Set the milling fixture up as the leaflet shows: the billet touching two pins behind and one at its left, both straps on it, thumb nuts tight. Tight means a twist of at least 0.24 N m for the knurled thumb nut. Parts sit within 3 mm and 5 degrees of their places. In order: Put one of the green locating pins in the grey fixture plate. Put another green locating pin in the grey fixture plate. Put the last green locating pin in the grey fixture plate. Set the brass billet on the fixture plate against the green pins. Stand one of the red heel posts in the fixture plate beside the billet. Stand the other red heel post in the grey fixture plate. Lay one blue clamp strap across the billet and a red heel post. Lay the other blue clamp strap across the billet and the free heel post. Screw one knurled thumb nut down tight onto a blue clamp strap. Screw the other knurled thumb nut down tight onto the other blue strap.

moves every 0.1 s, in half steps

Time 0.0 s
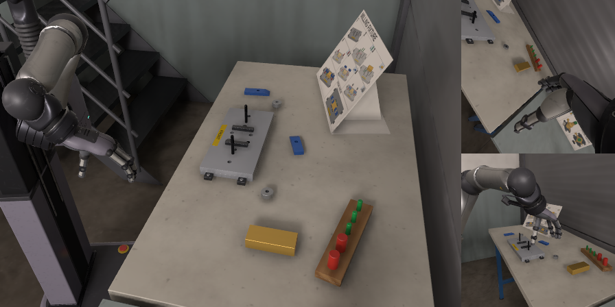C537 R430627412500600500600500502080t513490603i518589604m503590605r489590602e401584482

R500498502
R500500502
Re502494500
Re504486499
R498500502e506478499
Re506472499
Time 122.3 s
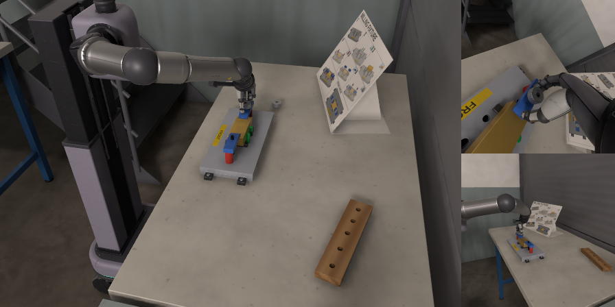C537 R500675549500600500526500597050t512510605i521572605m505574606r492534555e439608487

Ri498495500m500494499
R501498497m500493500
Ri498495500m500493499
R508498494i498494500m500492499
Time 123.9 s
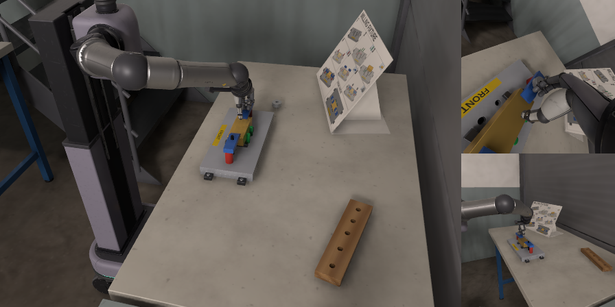C537 R498674540502600500528499596041t512510605i519564605m502563604r492534555e432607482

R453506527i501505500m504508501e485502490
R466508525i500504500m504513502
R480510531m503513503
R497508538
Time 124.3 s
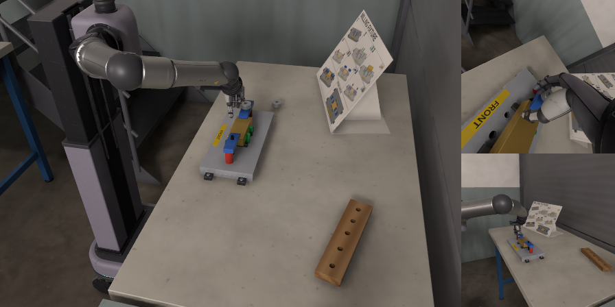C537 R491676545501600500527500596047t512510605i520569605m507571605r492534555e431607481

R513502541m499500500
R531498538m498497499
R556498529500498500500
R563500521t500505500i500495500m499495500
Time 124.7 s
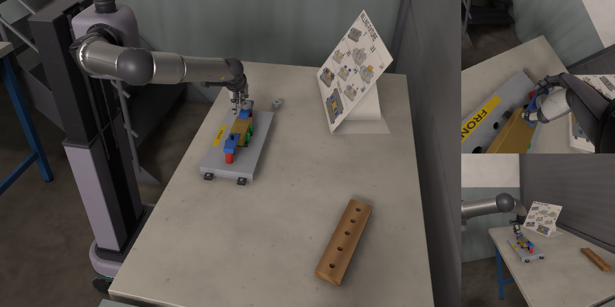C537 R496676551501600499526500597047t512510605i520569605m505571605r492534555e437607486

R545502512500500500500m500495500
R522500507500502500500i500495500m500495500
Rt500504500i500495500m500495500
Rt500504500i500495500m500495500
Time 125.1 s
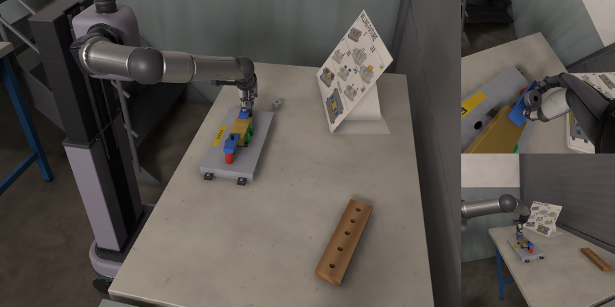C537 R502676552500600500526500597037t512515605i520563605m505565605r492534555e441608489

R498498501t500504500i500495500m500495500
Rt500505500i500495500m500495500
Rt500505500i500501500m500495500
Rt500500499i500501500m500495500
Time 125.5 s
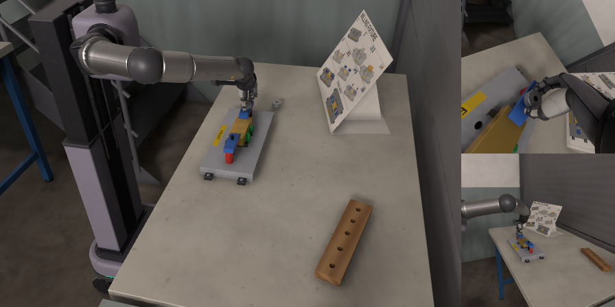C537 R502676552500600500526500596029t512518605i520561605m505559606r492534555e441608489

Rt501512497i499494499m500495498e502480508
Rt502523493i499488497m500490496r500500498e507456521
Re511440533
Rt503525492i498487497m500489496r500500497e512436539
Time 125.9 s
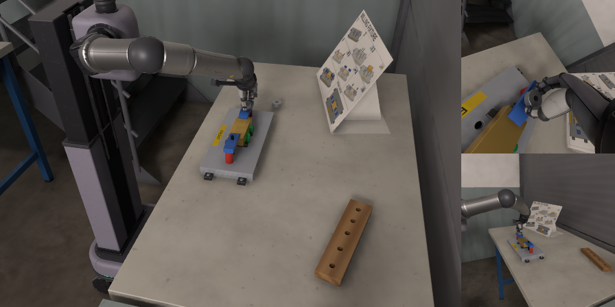C537 R502676552500600500526500597026t512520604i521559605m505558605r492534554e442602492

Ri498488497e512438544
Rr500500498e511442546
Rr500500498e510448549
Re509452552
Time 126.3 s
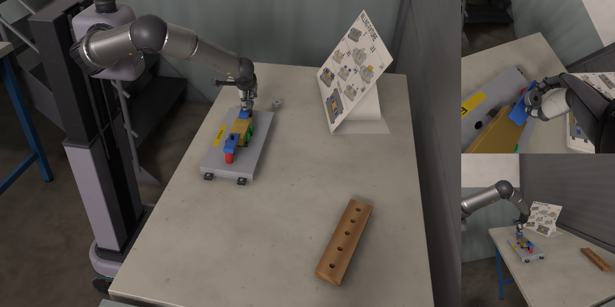C537 R502676552500600500526500597026t512520604i520559605m506558605r492534551e443593499

Rr500500498e510456553
Re509458556
Rt504524492r500500498e511462560
Re511464564
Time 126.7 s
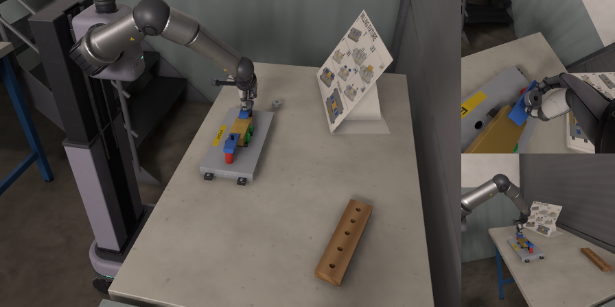C537 R502676552500600500526500597026t512520604i520559605m506559605r492534549e445585509

R499498503500506500500e507468560
R499498503500526500500r500501499
R499498503500548500500
R499498503500564500500t505527490i498486496m499487495
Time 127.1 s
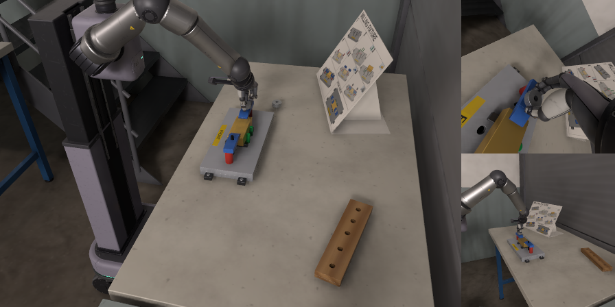C537 R502676552500600500542500591026t511520604i520559605m506559605r492535548e445580516

R499498503500570500500t506531488i498485495m499485494r500501499
R499498503500570500500t507533486i498483495m499484493
R499498503500568500500
R499498503498564501500t511533486r499501500
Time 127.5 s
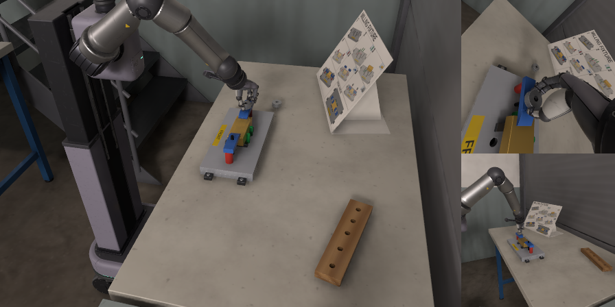C537 R502676552500600500575500567024t506521604i522557605m506558605r492535547e442577514

R501498502498558501500
R501498502498554501500t514533486m498484493
R501498502499548498500
R501498502499538498500
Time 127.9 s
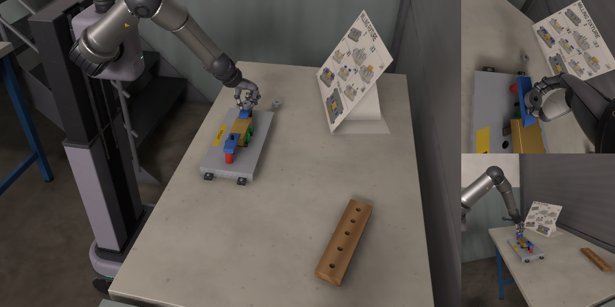C537 R502676552500600500591501541024t507521604i523557605m504557604r491536547e441576514

R501498502500528500500t515533485i495484494e501502493
R501498502500522500500
R501498502500518500500t516534485
R501498502500518500500
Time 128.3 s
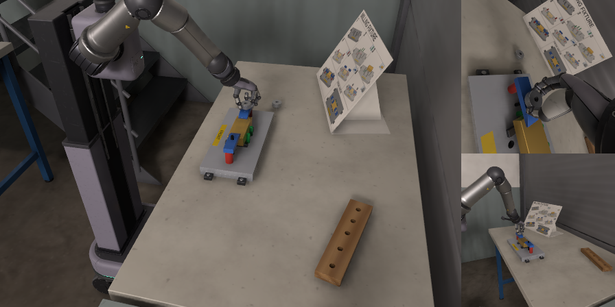C537 R501676552500600500596500529024t509520604i521557605m504558604r491536547e441577513

R503498501500518500500
R503498501500518500500
R503498501499518498500
R501500502500496500500
